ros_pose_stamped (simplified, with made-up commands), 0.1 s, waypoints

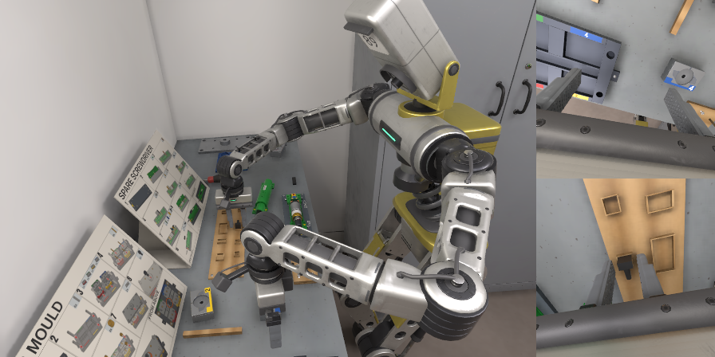R 513 -167 32, 0 0 -100, 100 -10 0, 30. L 465 297 153, 0 0 -100, 0 -100 0, 110. Base. Camera 496 766 758, -8 -85 -52, -99 14 -7
right_pose: {position: {x: 0.5129, y: -0.1669, z: 0.0315}, orientation: {x: -0.742, y: -0.671, z: 0.001, w: 0.000}}
right_gripper: {position: 0.0301}
left_pose: {position: {x: 0.4650, y: 0.2969, z: 0.1527}, orientation: {x: 1.000, y: 0.000, z: 0.000, w: 0.000}}
left_gripper: {position: 0.1100}
base: {forward: 0.0000, left: 0.0000, turn_left: 0.000}

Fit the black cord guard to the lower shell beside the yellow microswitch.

right_pose: {position: {x: 0.5131, y: -0.1674, z: 0.0319}, orientation: {x: -0.744, y: -0.668, z: 0.000, w: 0.000}}
right_gripper: {position: 0.0131}
